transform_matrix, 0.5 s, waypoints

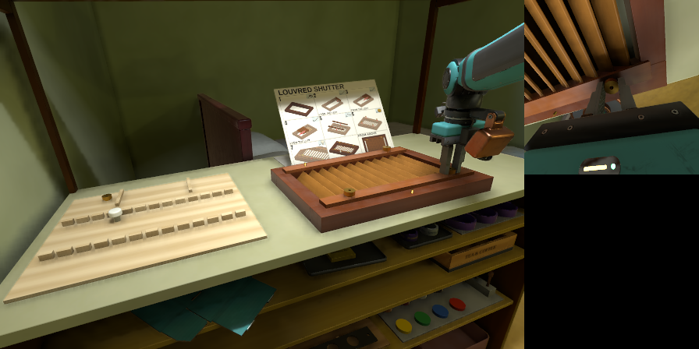R 605 -177 65, 0 0 -100, 15 -99 0, 24. Base. Camera -43 322 346, 93 -2 -37, -4 -100 -7
matrix: 0.989 0.151 0.000 0.605 0.151 -0.989 -0.002 -0.177 -0.001 0.002 -1.000 0.065; gripper: 0.024
base: 0.000 0.000 0.000

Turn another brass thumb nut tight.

matrix: 0.281 0.960 -0.001 0.606 0.960 -0.281 -0.001 -0.177 -0.001 -0.001 -1.000 0.065; gripper: 0.035
